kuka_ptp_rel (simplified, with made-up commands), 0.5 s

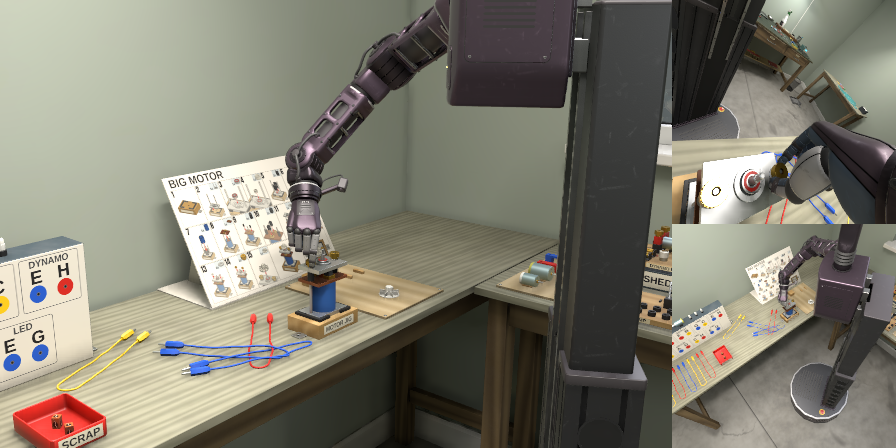R joints 59 53 -109 73 -46 46 66, 381 -246 147, 1 0 -100, -22 98 -1, 7, tips 12 25 104, 13 52 105, 5 38 53, -8 35 48, -18 34 44. Torso joints 925. Base. Camera 85 1118 599, 17 -95 -26, -98 -18 0

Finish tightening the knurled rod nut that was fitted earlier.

PTP_REL {A1 6.72, A2 6.16, A3 -19.21, A4 23.31, A5 15.92, A6 -57.35, A7 36.90}
GRIP(0.0)
SET_thumb({thumb_x 1.0, thumb_y 0.0, thumb_z 0.0})
SET_index({index_x -0.5, index_y 1.4, index_z 0.7})
SET_little({little_x -0.3, little_y 0.9, little_z -1.0})
